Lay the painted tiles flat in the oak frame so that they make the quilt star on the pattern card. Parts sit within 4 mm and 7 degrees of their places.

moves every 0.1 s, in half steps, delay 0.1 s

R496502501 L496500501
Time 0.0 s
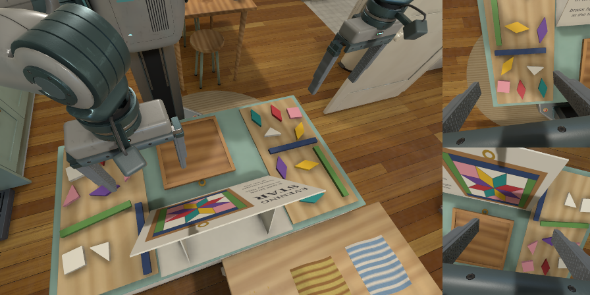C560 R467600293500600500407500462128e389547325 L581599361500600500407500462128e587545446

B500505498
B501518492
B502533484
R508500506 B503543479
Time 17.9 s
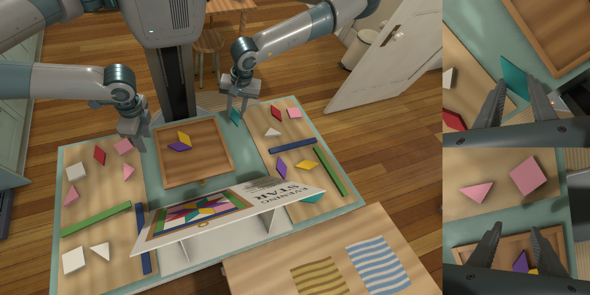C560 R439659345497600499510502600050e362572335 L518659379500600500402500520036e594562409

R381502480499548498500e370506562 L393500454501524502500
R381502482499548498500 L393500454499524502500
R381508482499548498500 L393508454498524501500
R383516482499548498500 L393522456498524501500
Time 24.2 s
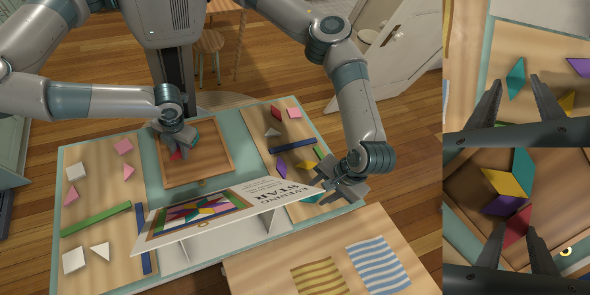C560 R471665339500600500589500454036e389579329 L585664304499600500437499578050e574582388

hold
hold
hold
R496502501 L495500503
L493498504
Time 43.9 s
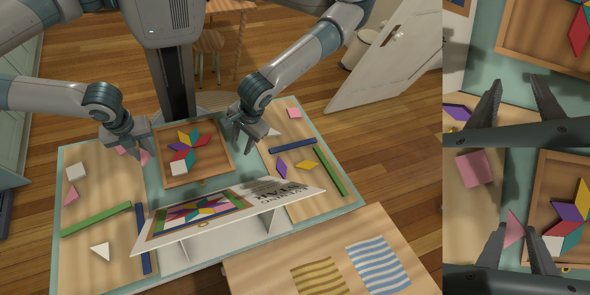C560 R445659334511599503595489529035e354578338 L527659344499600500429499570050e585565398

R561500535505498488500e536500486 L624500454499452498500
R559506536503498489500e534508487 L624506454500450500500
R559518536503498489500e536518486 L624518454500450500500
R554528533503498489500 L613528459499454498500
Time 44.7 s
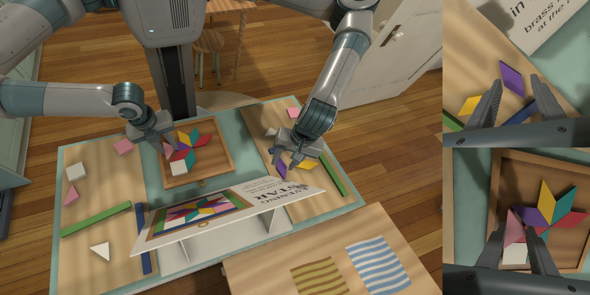C560 R462663344521598507593478530035e364583334 L562664330499600500404499529050e593571406

R501502504499500498500
hold
hold
hold
L498500501
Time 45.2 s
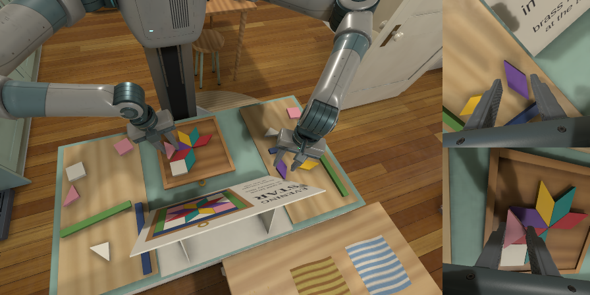C560 R463664344522597507593477530035e365584334 L563665330500600500404500528050e593572406

R498502501
L496498499
L496498499
hold
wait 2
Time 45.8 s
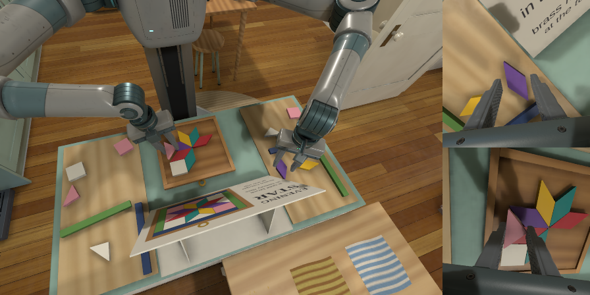C560 R463664344522597507593477530035e365584334 L562664330500600500404500528050e593571405

R498516501 L499520502
R498528501 L501538502
R501536502 L501548502
R505530503 L501542502
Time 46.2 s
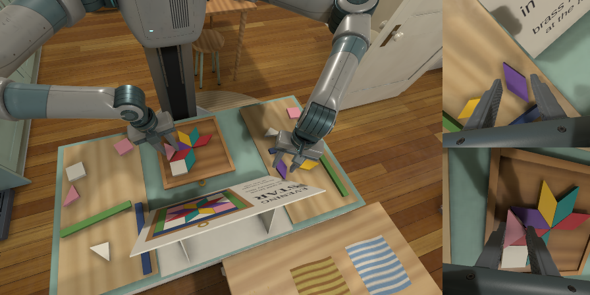C560 R462666344522597507593477530035e365585334 L562668330500600500404500528050e592573405

R505522503500500500500 L501528502
R503514503 L499516504
R501510502
L499502502
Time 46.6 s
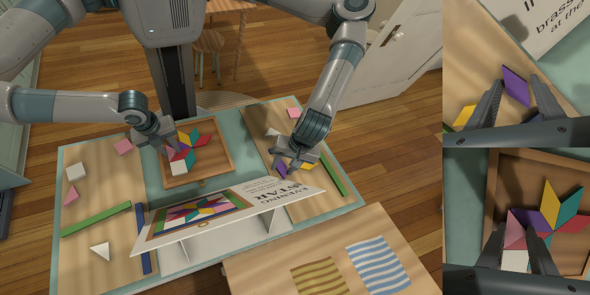C560 R463670344522597507593477530035e366587334 L562672330500600500404500528050e592576405

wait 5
L501502502
hold
hold
R499502502500500500514 L501500502500500500460
L499500502500500500460
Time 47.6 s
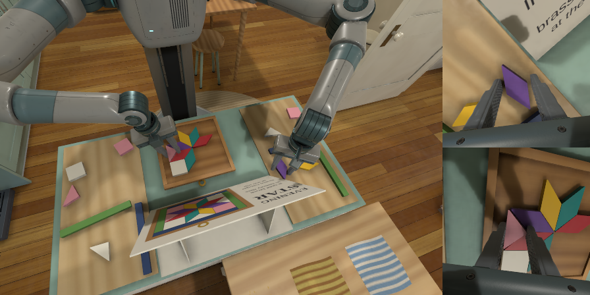C560 R463670344522597507593477530035e366588334 L563672330500600500404500528050e592576405

L499500502500500500460
L499500502500500500490
R496490501497500505500 L499490502500500500490e494488493
R494472500495500514500e532462489 L499470502500500500490e497488495
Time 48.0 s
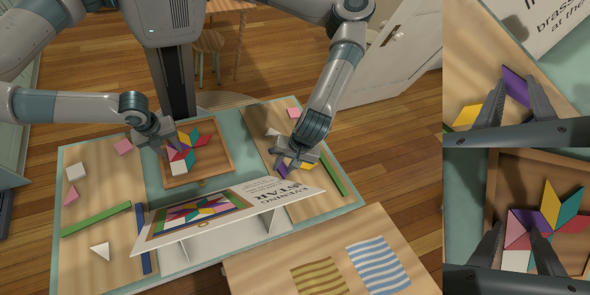C560 R463670344522597507593477530049e366588334 L563672330500600500404500528036e592576405

R485452498493498519500 L491448506500494500500e499466502
R469442494 L477434514500486500500e499458504
R447446489496496509500 L459434523500474500500e497450505
R425460483498494507500 L440448533502464499500
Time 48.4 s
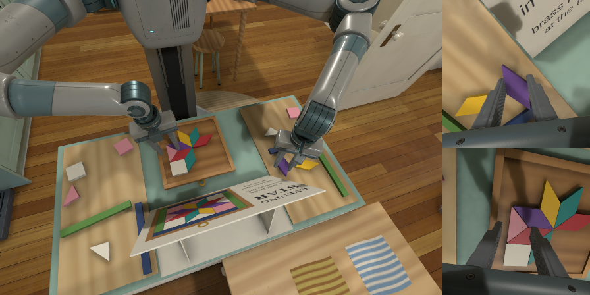C560 R462664343514599504594485531049e369581333 L562666330500600500403500525036e593572406

R409476479497492505500 L427468536502458499500
R404488474497492505500 L421484538502454499500
R403498476499492504500 L419496536500452500500
R403500476499490504500 L418498534500452500500
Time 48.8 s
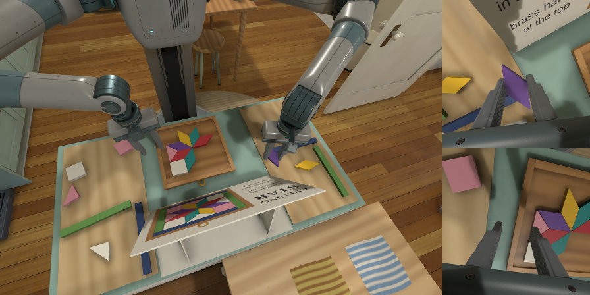C560 R447659339511599503593489535049e357577336 L550659336500600500400500501036e592566406

R403502476497490505500 L420500534501452502500
R403502476497492505500e425492539 L417502530501452502500e472484472
R403502476498492507500 L417502529501450502500
R403502476498492507500 L416502525500450500500
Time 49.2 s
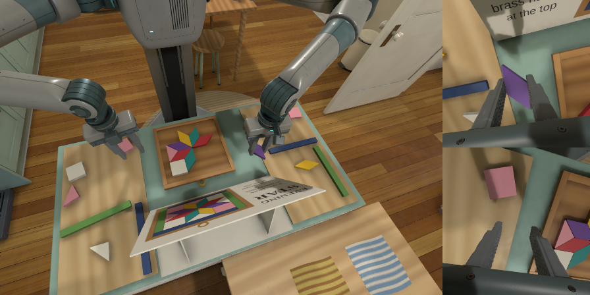C560 R431659336509600503591491540049e344578343 L537659341500600500403500474036e589564403

R403500476497492505500 L417500522500450500500
R403502476497492505500 L416500520500452500500
R403502476497492505500 L416500518501452502500
R403502476497492505500 L415500516501452502500e454488460
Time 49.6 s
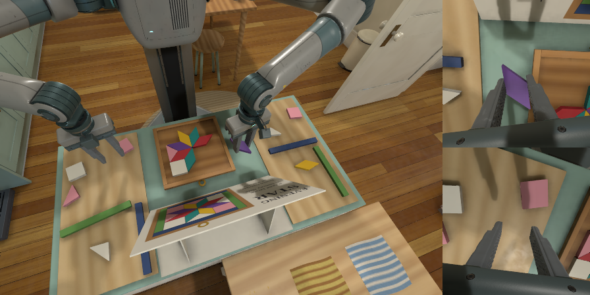C560 R415659332506600502590494544049e332577351 L523659345501600500414501449036e583561398

R405500476498492507500 L415502515499452502500e450486460
R405500476498492507500 L414502511498452501500
R405506476498490507500 L415510508500452500500
R403518476499490504500 L415522506500452500500
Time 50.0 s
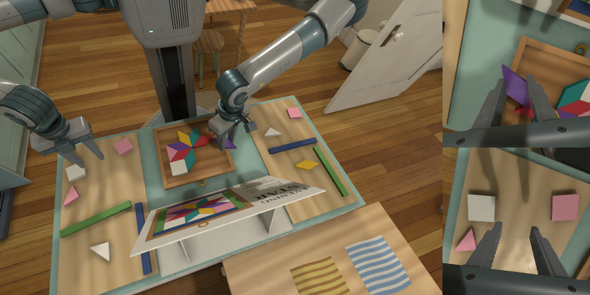C560 R400659328503600501588497548049e322578359 L510659347500600500431500428036e576559391

R411526478499492504500e461508541 L421534505501456502500
R427532482499494504500e473506530 L433540504499462502500
R449528489e484500519 L453536502498474501500
Re492504508 L476524502498484501500
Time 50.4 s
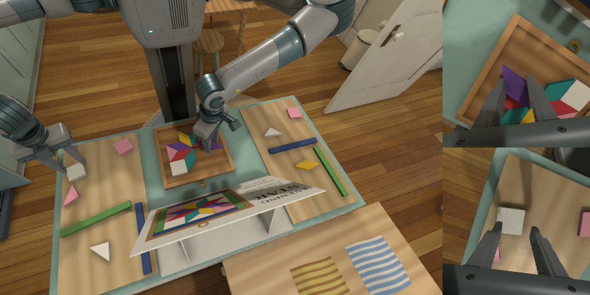C560 R386663324501600501585499552049e314580367 L497664347500600500450500413036e566561384

R490508501
hold
hold
hold
hold
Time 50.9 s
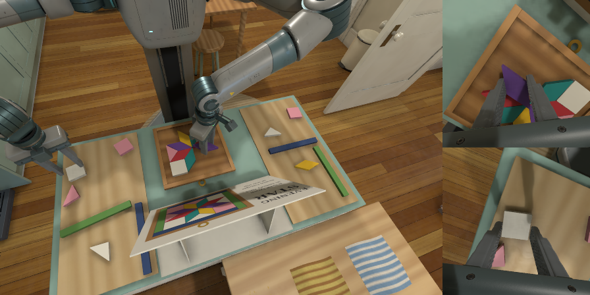C560 R383665324500600501585500552049e313580369 L495666347500600500454500411036e563563382

hold
L503500503
R503500503
hold
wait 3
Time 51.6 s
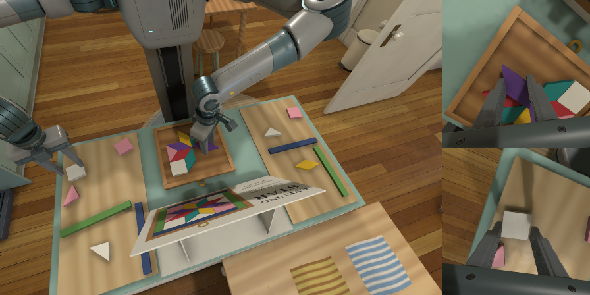C560 R383664324500600501585500552049e313580368 L495666347500600500454500411036e564563382

R501508502498498501517 L501516502
R501516502 L501530504
R501524502 L499536504
R502526501 L498532507
R502528501 L497522505
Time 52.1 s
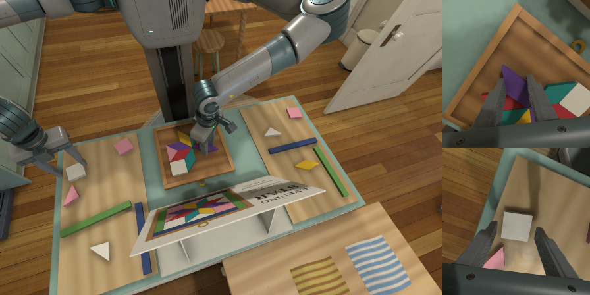C560 R383666324500600500585500553066e313581368 L495669347500600500454500411036e563565382

R501528504 L499516504
R501522504
R501514502
hold
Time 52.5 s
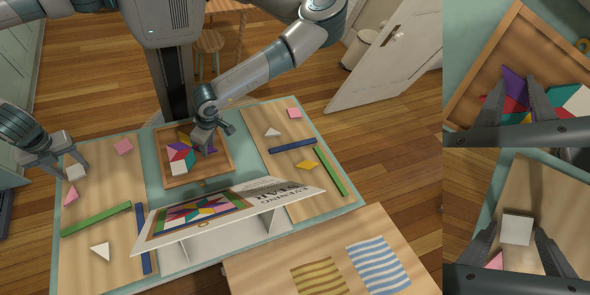C560 R383671324500600500585500553066e314582368 L495672348500600500454500411036e563567381

R501504502
hold
hold
hold
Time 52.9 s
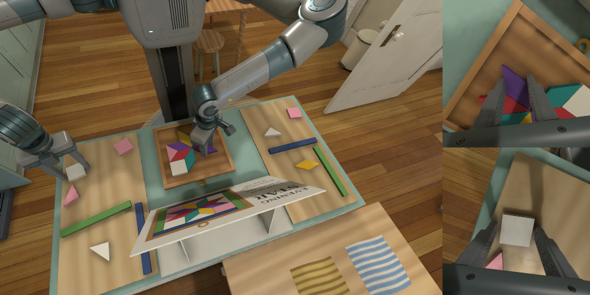C560 R383672324500600500585500553066e314583368 L495672348500600500454500411036e563567381

R501500504500500500460 L501502502500500500514
R501500504500500500460
R501500502500500500460
R501500502500500500490
R501496502500500500490 L501498504
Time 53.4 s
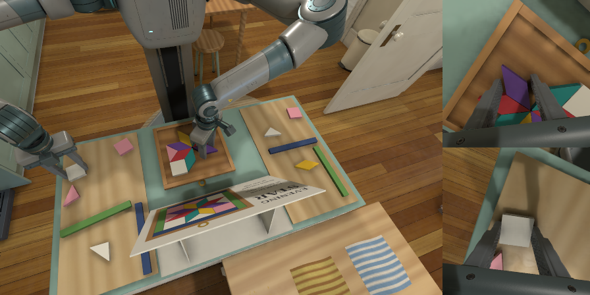C560 R383672324500600500585500553052e314583368 L495672348500600500454500411050e563567381

R501480504500500500490 L501480504
R505460505 L505460503e502466508
R526442514498492501500 L523440500500494500500
R552434525498482501500e521472478 L547434498500486500500
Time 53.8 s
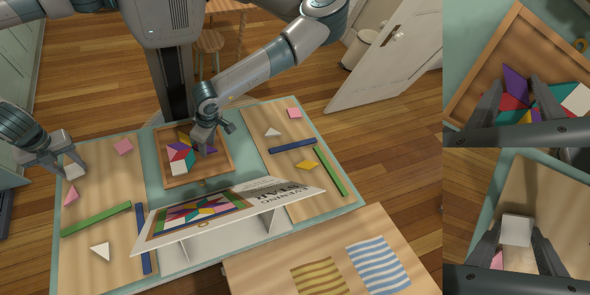C560 R384668324500600500585500553052e313582368 L495668348500600500454500411050e563565382

R588446541496470501500e540472456 L575444494500476500500
R611460551496462499500e559474441 L599462492500470500500
R628480559496456499500e574480428 L611480489500466500500
R632492562496454499500 L617492489500466500500
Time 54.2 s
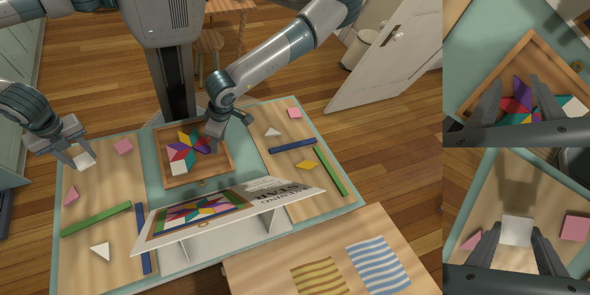C560 R397659329500600497575502566052e318578363 L507660346500600500466500406050e570558388

R633500564496452499500 L615498490500466500500
R632500562494452500500 L617500489500464500500
R633500564494454500500e619494420 L617502489500464500500
R633500564494454500500e631490424 L617502489500464500500e548508549
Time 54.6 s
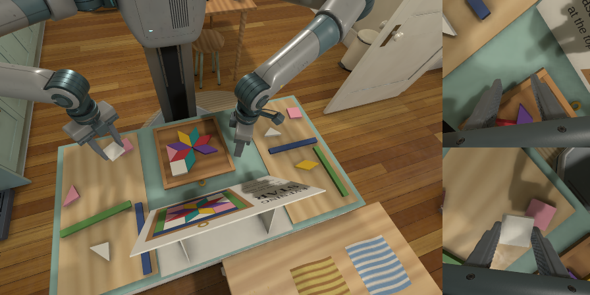C560 R418659339501600495555504583052e333577350 L525659344500600500485500401050e581558396

R633500564494454500500e640488429 L617502489500464500500e543506546
R633500564494452500500e648490435 L617500489499464498500e539500544
R631500564494452500500e655494444 L615500490499464498500
R631502564494452502500e663494452 L617502489499466498500
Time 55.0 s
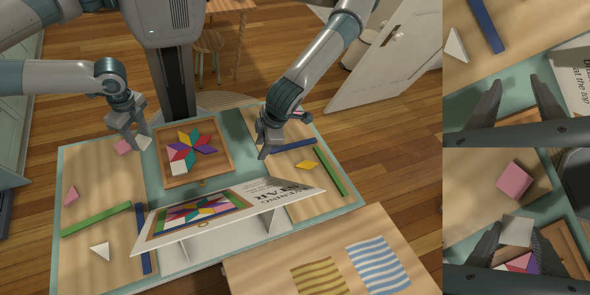C560 R440659348502600491532508595052e354575338 L544659341499600500505500400050e589560404

R631500564494454502500e668494463 L615500488500466500500
R633502564494454502500e673494474 L615500488500466500500
R633502564494454502500e670494486 L615502490499464498500
R631504562492454502500 L615502490499464498500
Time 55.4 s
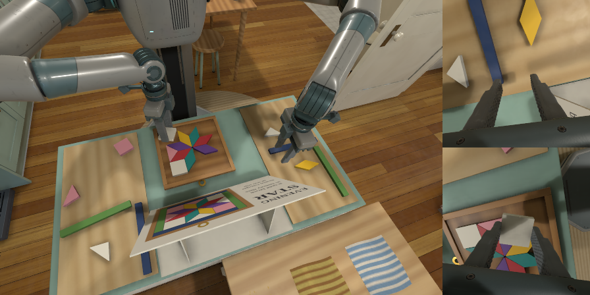C560 R462659358503599489506511599052e382574330 L562659339499600500524501403050e595561411

R631512562492454502500 L615512490499464498500
R626520561492454502500 L611522489499466498500
R610528553495460503500 L597530491499470498500
R586530541494468502500 L577532492499476498500
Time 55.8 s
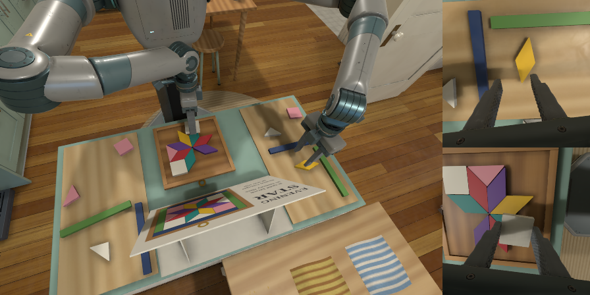C560 R483661367504599486480515597052e409575330 L581661337499600500543501410050e598565415

R550524526 L545522496
R523514515 L520512499
hold
L498500501
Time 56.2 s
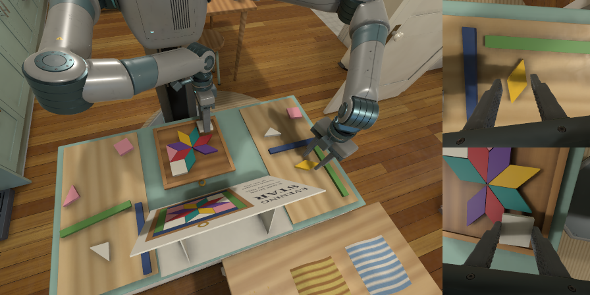C560 R492664371505599484470517594052e423578332 L589665336500600500550501414050e599568415

Le496498493
hold
hold
hold
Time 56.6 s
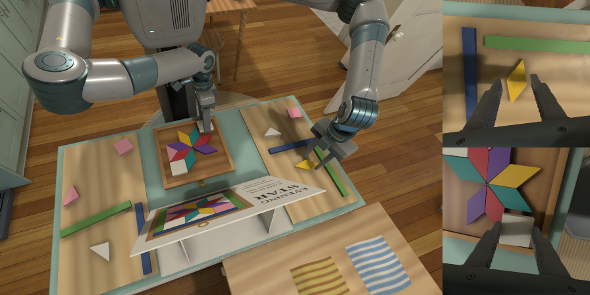C560 R492664371505599484470517594052e423578332 L589665336500600500550500414050e599568415

hold
hold
R494502500 L494498500
hold
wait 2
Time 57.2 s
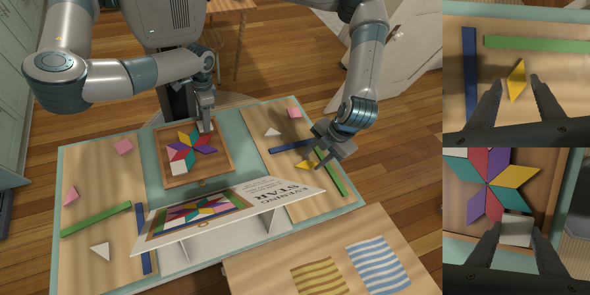C560 R492664371505599484470517594052e423578332 L589665335500600500550500414050e599568415

hold
R498514501 L497516503
R498528501500498500500 L497530503500498500500
R497534497 L497540503
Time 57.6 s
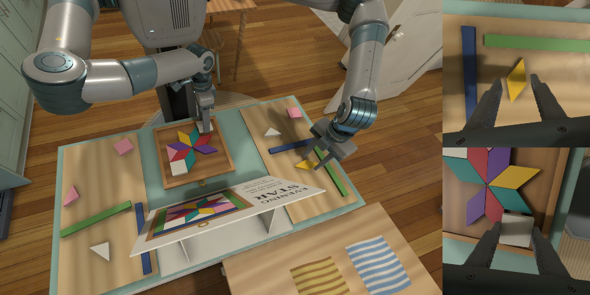C560 R491665371505599484470517594052e423578332 L589665335500600500550500414050e599568415

R497530495e495514497 L498538501
R495522495e496504499 L498526501
R495514497e495504497 L498516501
R496510501e498502499
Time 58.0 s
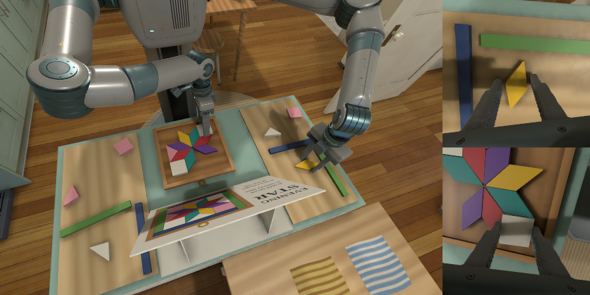C560 R491670370505599484469517594052e422581332 L589671335500600500551500414050e599571414

hold
hold
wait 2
R498504501500500500510 L497500503500500500460
L497500503500500500460
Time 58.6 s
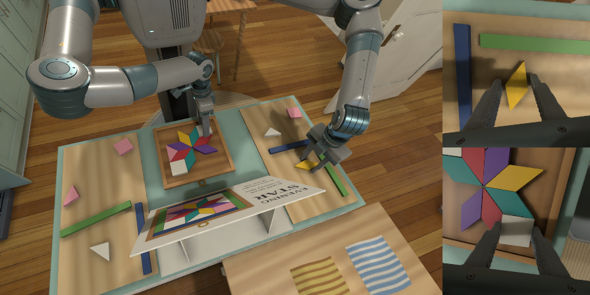C560 R491670370505599484469517594052e422581332 L589672335500600500551500414050e599572414

R498502501 L497500503500500500460
L498498501500500500490
R499496502502500499500 L498496501500500500490
R497480505507500502500 L498478501500500500490e496482499
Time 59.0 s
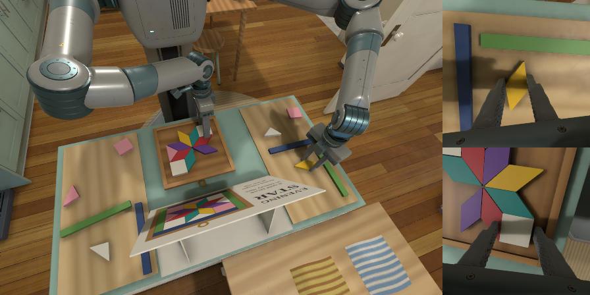C560 R491671370505599484469516594062e422582332 L589672336500600500551500414036e599572414

R494460502514502505500 L494460502
R483446482514506505500 L478440502499506498500
R468444457509510502500 L455434502501512498500
R449454425504516501500 L426444503505522497500
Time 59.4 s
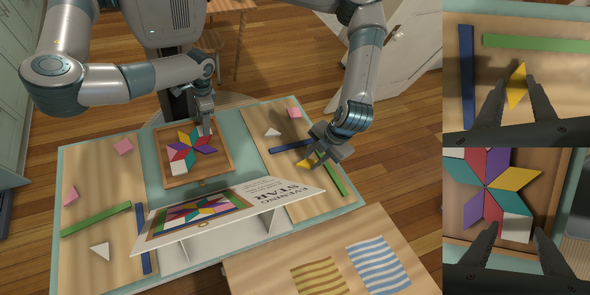C560 R491666370503599490470511595062e420579332 L588667335500600500550500414036e599569414

R434468402504520499500 L405460503508528498500
R426484387504524499500 L393478502508530498500e466476459
R425494381504526499500 L391490502508532498500e463482454
R425498381502526499500 L389496503508532498500e457484449
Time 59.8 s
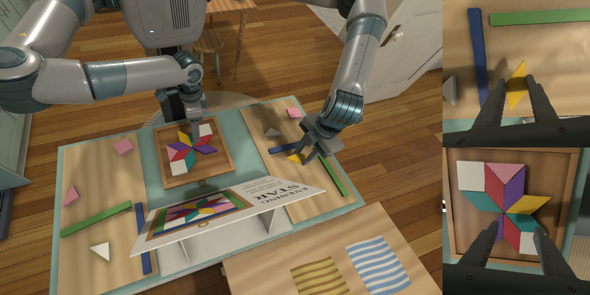C560 R482659356502600492480508598062e403575329 L575659336502600503538502408036e596563411

R425500381502526499500 L389500505508532500500e455488448
R423500382502526499500 L389500505508532500500e453494446
R423500382502526499500 L389500505508532500500e450496445
R425500381502524499500 L389500503508532500500e445498442
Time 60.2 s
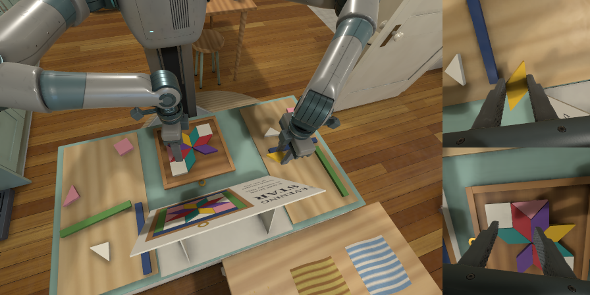C560 R470659337502600494494506600062e386575330 L558659336503600507522506403036e589561404

R425502381502524499500 L389500503508532500500
R425502381502526499500 L389500503508532500500
R425502381502526499500e451498511 L389502505509532502500
R425500383502526499500e463500508 L389502505509532502500e436502447
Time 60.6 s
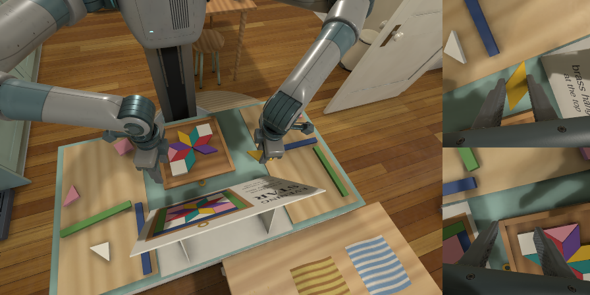C560 R457659317502600496508504600062e373576332 L540659337506599510504510401036e580560395

R425500381502526501500 L389502505509532502500
R425500383502526501500 L391500504509532502500
R425502381502526501500 L391500504509532502500
R427500383500524500500 L391500504509532504500
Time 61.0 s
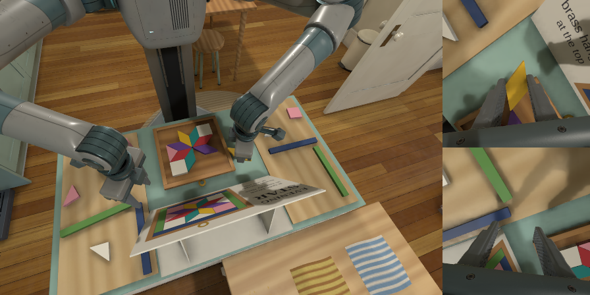C560 R445659298501600498522502597062e367576333 L522659337507599514486515402036e570560387

R427502381500524500500 L391502502509532504500e416506450
R425510383501526502500 L391512504509532504500e414516450
R428522387501526502500 L393522504509530502500
R439530403501522502500 L408530504507526502500
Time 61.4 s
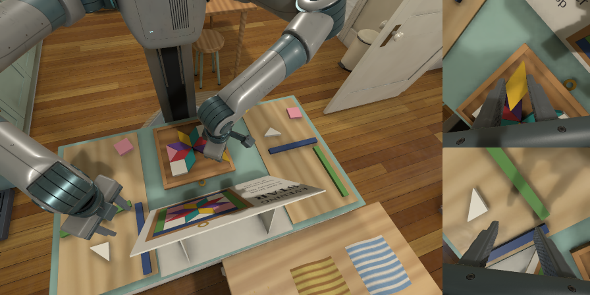C560 R434659281501600499534500594062e367578333 L507659337509598518470519406036e557562379

R453532424501516502500 L428532503505520503500
R471524454499510502500 L457524503503514503500
R488512478
hold
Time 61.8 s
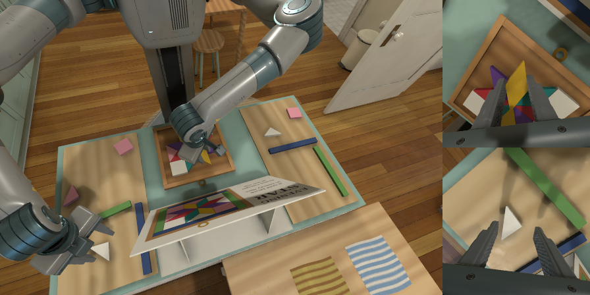C560 R423664265500600501545499589062e372582332 L491663338510597521457523413036e546567374

hold
hold
hold
hold
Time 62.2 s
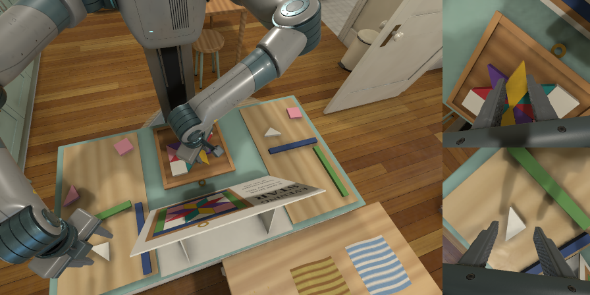C560 R423664264500600500546500589062e373583332 L491664338510597521455523414036e546567373

hold
R505498505 L505502505
hold
hold
R503500503 L503502503
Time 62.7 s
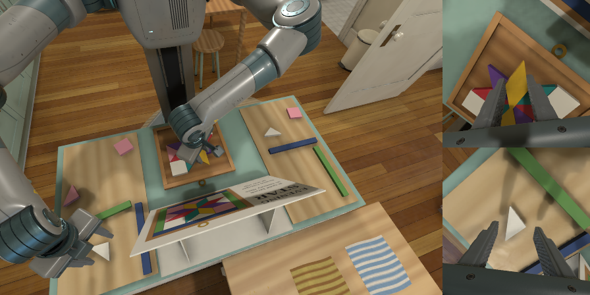C560 R423664264500600500546500589062e373583332 L491664338510597521455523414036e546567374

L501502504499500498500
hold
hold
R501516504499500498488 L501516502
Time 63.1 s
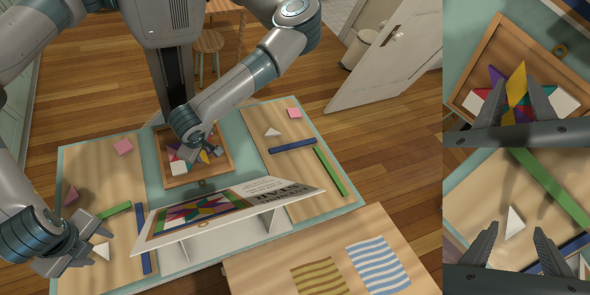C560 R424664264500600500546500589062e373583332 L491664338511597521456523413036e546567374

R499532504 L501528504
R499542504 L498536507
R499538502 L494530510
R501526502 L494522508
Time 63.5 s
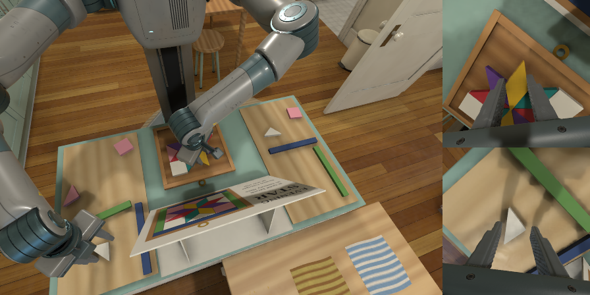C560 R423669264500600500546500589050e373585332 L491668339511597521456523414036e546569373

L496516507
R501506504
R501502504
hold
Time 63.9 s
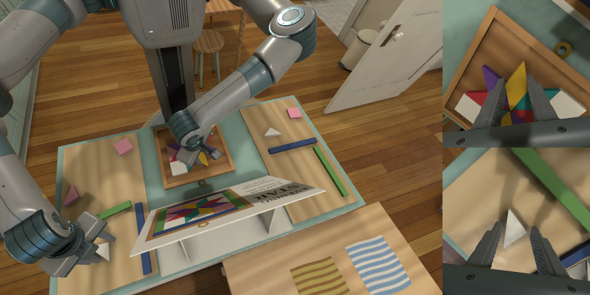C560 R423671264500600500546500589050e373587332 L490670339511597520455523413036e545571373

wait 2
R501500504500500500460 L501502504500500500514
R501500504500500500460
R501500504500500500460
R501500502500500500490
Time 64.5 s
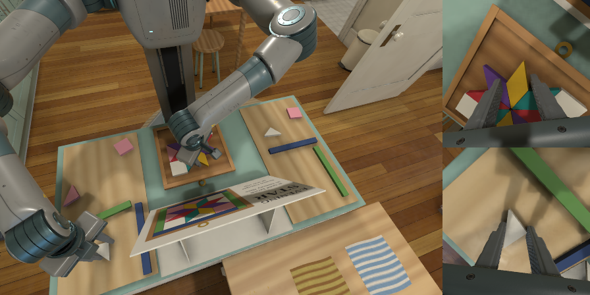C560 R424672264501600500546500589035e373587332 L490670339511597521456523413050e545571373

R501488502500500500490 L500492500495500503500
R501470502500500500490 L499474498486500508500e524472512
R504448515501498502500 L511454503482504509500e546454525
R506434538502494501500 L532440520486510508500e561444535
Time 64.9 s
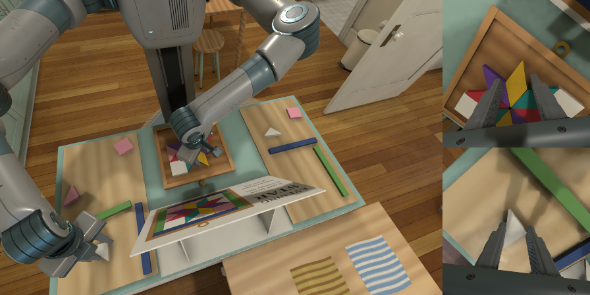C560 R423669264501600500546500589035e373586332 L490668339509598517455519413050e547570373

R514436567502488501500 L562444539491516506500e581452547
R519452592507480502500 L588458557498524507500e598462559
R528470611509476502500 L607476569498528507500
R534486619511474501500 L617488572500532506500
